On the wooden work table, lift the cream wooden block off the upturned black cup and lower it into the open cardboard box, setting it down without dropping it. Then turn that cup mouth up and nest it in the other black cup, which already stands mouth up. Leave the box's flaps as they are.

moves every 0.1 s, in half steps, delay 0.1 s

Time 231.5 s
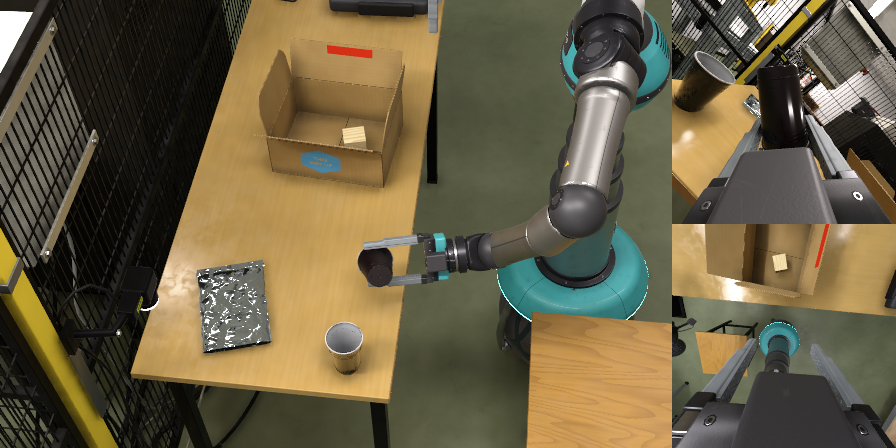C551 R526812634500600500516500599080e552771694 L488868526401502490493415552060e575812506

L496452462590478518500
L497456458589478522500
L496460453586478526500
L495466449585478531500
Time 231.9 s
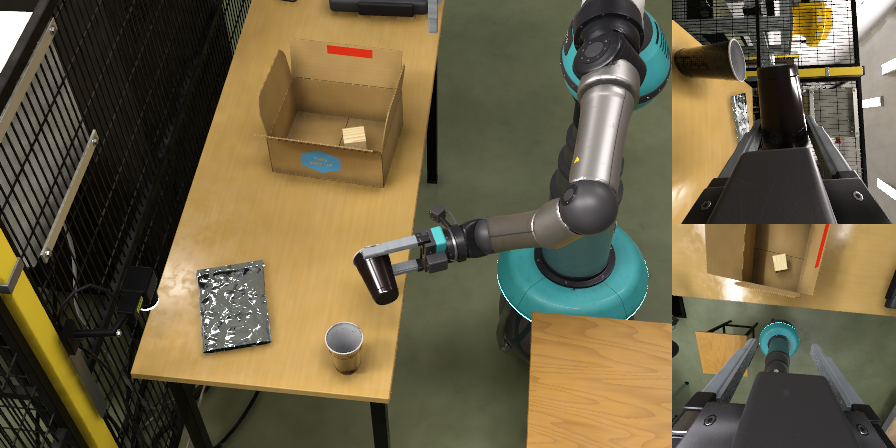C551 R526812634500600500516500599080e552771694 L488858517404500473504401487060e579808505

L496472445584480533500
L497480443583482537500
L495486441582480541500
L493496440576482539500
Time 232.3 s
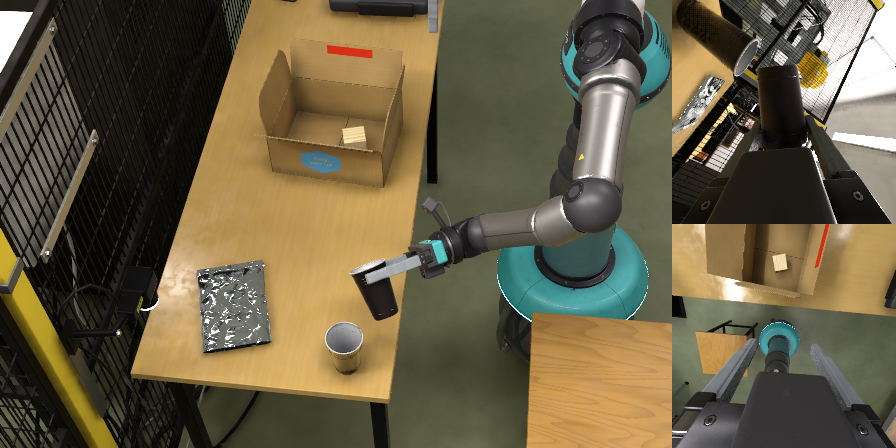C551 R526812634500600500516500599080e552771694 L487853505410496457534432435060e580806504

L495500441568484539500
L498500448557486536500
L497502458545490531500
L498502470533492523500
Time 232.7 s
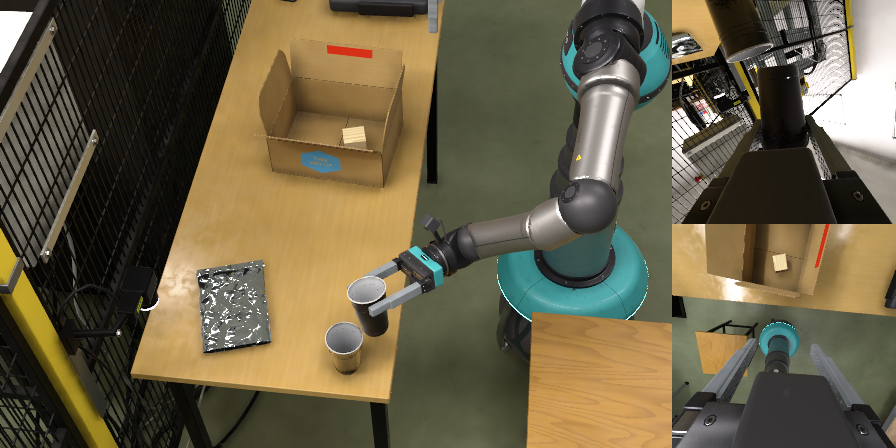C551 R526812634500600500516500599080e552771694 L486852493417495445555481419060e578807505

L499502481523494515500
L499500489514496508500
L499500496507498504500
L501500498
